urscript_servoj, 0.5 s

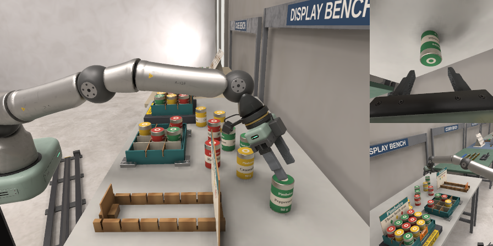R joints 25 68 6 30 -21 52 -151, 795 -381 124, 40 -40 -83, 71 71 0, 70. Torso joints 478. Base. Camera 467 -835 449, 18 91 -36, 98 -21 -5
servoj([0.4398, 1.1837, 0.1028, 0.5152, -0.3746, 0.9050, -2.6325])
rq_move(92)
set_torso([0.478])
set_base([0.000, 0.000, 0.0000])

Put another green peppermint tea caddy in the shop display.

servoj([0.4366, 1.2074, 0.0907, 0.5651, -0.3844, 0.8346, -2.6024])
set_base([0.000, 0.000, -0.0001])
